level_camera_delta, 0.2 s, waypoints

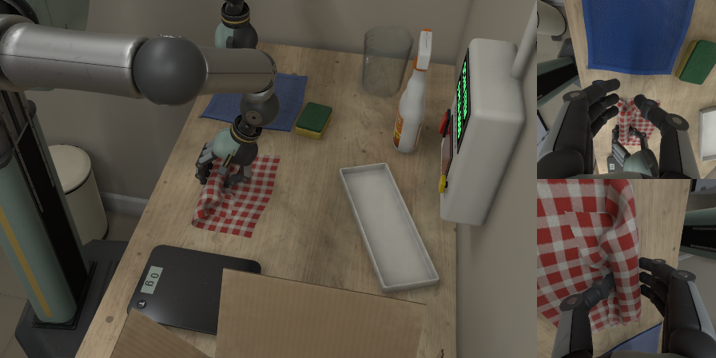R -107 937 913, -39 91 10, -89 -40 22, 31, tips 0 -24 144, 23 24 147, 0 25 147, -23 25 147. L -67 824 1113, 0 100 0, 97 0 -24, 21, tips 0 20 145, 23 -18 147, 0 -18 146, -23 -18 146. Base. Camera 966, 0 72 69, 100 0 0

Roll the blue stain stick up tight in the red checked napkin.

R489500503500500500485t500524490i500485496m500484495r500485496 L500500500500500500501t500500500i500500500m500500500 B500500500
